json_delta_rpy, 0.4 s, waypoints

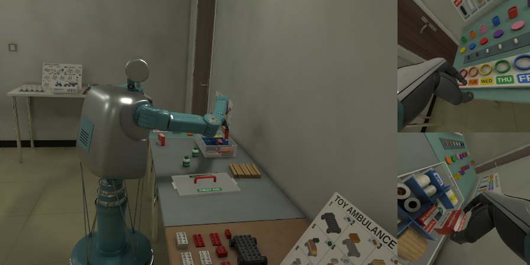R 703 -88 939, 38 -16 -91, 40 92 0, 37, tips 14 10 124, 15 78 125, 7 44 66. L 544 656 892, 1 0 -100, -98 -21 0, 12, tips 15 -28 124, 15 -66 126, 6 -43 74. Base. Camera -552 -1494 1482, 57 76 -30, 81 -58 7

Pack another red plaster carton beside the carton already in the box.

{"right": {"position": {"x": 0.2, "y": 1.4, "z": -17.7}, "rotation": {"roll": -0.2, "pitch": 1.1, "yaw": -0.5}, "grip": 0.22, "thumb": {"thumb_x": 0.9, "thumb_y": 6.0, "thumb_z": 0.0}, "index": {"index_x": -0.2, "index_y": -4.4, "index_z": 0.2}, "middle": {"middle_x": 0.0, "middle_y": 0.0, "middle_z": 0.8}}, "left": {"position": {"x": 0.0, "y": 0.0, "z": 0.1}, "thumb": {"thumb_x": -0.2, "thumb_y": 0.1, "thumb_z": 0.0}, "index": {"index_x": -0.2, "index_y": 0.3, "index_z": 0.0}, "middle": {"middle_x": -0.1, "middle_y": 0.0, "middle_z": 0.1}}, "base": {"forward": 0.0, "left": 0.1, "turn_left": 0.0}}
